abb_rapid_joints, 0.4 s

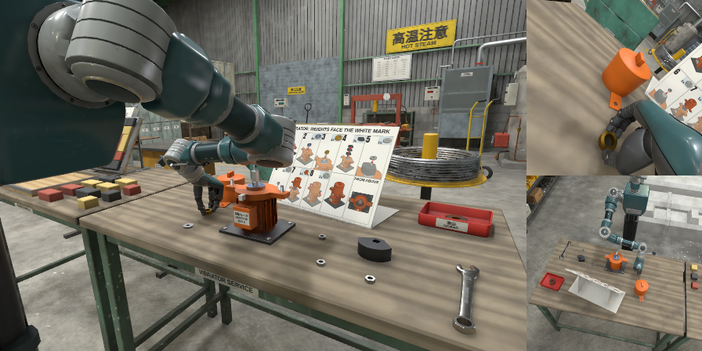R joints 65 5 -96 90 -152 84 -86, 504 156 870, 0 0 -100, 100 -2 0, 22, tips 14 26 124, 25 65 126, 7 63 125, -10 40 61, -21 40 55. Torso joints 759. Base. Camera -159 -489 1190, 82 53 -23, 53 -85 -4
MoveAbsJ [65.2,4.5,-95.8,89.7,-152.2,83.7,-86.4], vmax, fine, tool0;
g_MoveTo 22.4;
Set_thumb [14.5,26.2,124.4];
Set_index [24.6,64.6,125.9];
Set_middle [6.7,62.6,124.5];
Set_ring [-9.5,40.1,60.8];
Set_little [-20.9,39.5,54.8];
Set_torso [759.2];
Set_base [0.0,0.0,0.0];

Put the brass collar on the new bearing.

MoveAbsJ [66.9,4.8,-94.7,91.5,-150.4,85.5,-86.8], vmax, fine, tool0;
g_MoveTo 7.8;
Set_thumb [16.9,39.8,121.5];
Set_index [22.9,55.2,123.1];
Set_middle [6.6,60.0,123.6];
Set_ring [-9.5,41.1,57.4];
Set_little [-21.1,40.6,52.1];
Set_base [0.0,-0.1,0.0];
